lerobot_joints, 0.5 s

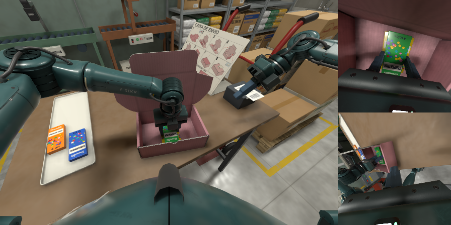R joints 101 60 -102 85 -45 80 -171, 478 -249 160, -11 63 -76, 15 -75 -64, 0. L joints 95 13 -105 101 -95 76 -81, 419 -1 33, 12 3 -99, 19 -98 0, 54. Torso joints 321. Base. Head 0 46. Camera 110 0 450, 70 0 -72, 0 -100 0
{"right_j1.pos": 101.4, "right_j2.pos": 59.7, "right_j3.pos": -102.1, "right_j4.pos": 84.8, "right_j5.pos": -44.7, "right_j6.pos": 79.6, "right_j7.pos": -171.0, "right_grip.pos": 0, "left_j1.pos": 94.6, "left_j2.pos": 13.2, "left_j3.pos": -105.4, "left_j4.pos": 100.6, "left_j5.pos": -95.4, "left_j6.pos": 76.4, "left_j7.pos": -80.9, "left_grip.pos": 49, "t1.pos": 321.0, "forward.pos": 0.0, "left.pos": 0.0, "turn_left.pos": 0.0, "pan.pos": 0.0, "tilt.pos": 45.8}

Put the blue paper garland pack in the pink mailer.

{"right_j1.pos": 101.4, "right_j2.pos": 59.7, "right_j3.pos": -102.1, "right_j4.pos": 84.8, "right_j5.pos": -44.6, "right_j6.pos": 79.6, "right_j7.pos": -171.0, "right_grip.pos": 0, "left_j1.pos": 94.5, "left_j2.pos": 13.1, "left_j3.pos": -105.6, "left_j4.pos": 100.6, "left_j5.pos": -95.9, "left_j6.pos": 76.1, "left_j7.pos": -80.6, "left_grip.pos": 63, "t1.pos": 321.0, "forward.pos": 0.1, "left.pos": -0.1, "turn_left.pos": 0.0, "pan.pos": 0.0, "tilt.pos": 45.8}
